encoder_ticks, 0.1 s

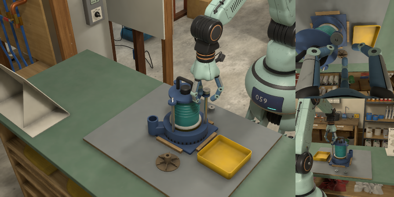R joints 6 19 96 1 60 -64, 491 -53 1080, 0 0 -100, 54 84 0, 42, tips 0 -29 146, 25 15 146, -25 15 147. Torso joints 302. Camera 1331 508 1802, -58 -57 -58, -67 74 -6
2119,2263,3137,2056,2726,1324,42,0,-29,146,25,15,146,-25,15,147,302

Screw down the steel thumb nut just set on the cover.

2130,2237,3176,2057,2710,1311,43,0,-30,146,25,15,147,-26,14,147,302
